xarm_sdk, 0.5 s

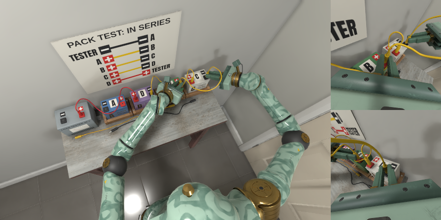R 663 -368 141, 71 57 -41, 63 -77 1, 11. L 666 -209 139, 52 -74 -43, -82 -57 0, 11. Base. Camera 255 54 922, 36 -17 -92, -36 -93 4
right.set_servo_cartesian([662.9, -368.0, 140.6, 179.2, -65.6, 39.9])
right.set_gripper_position(82)
left.set_servo_cartesian([666.1, -208.5, 138.9, 179.8, -64.8, -54.9])
left.set_gripper_position(82)
base.move(0.0, 0.0, 0.0)

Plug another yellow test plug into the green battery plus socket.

right.set_servo_cartesian([664.2, -366.8, 122.2, 179.4, -63.5, 40.1])
right.set_gripper_position(0)
left.set_servo_cartesian([666.4, -208.8, 119.7, 179.3, -62.7, -54.5])
left.set_gripper_position(0)
base.move(-0.1, 0.0, 0.0)
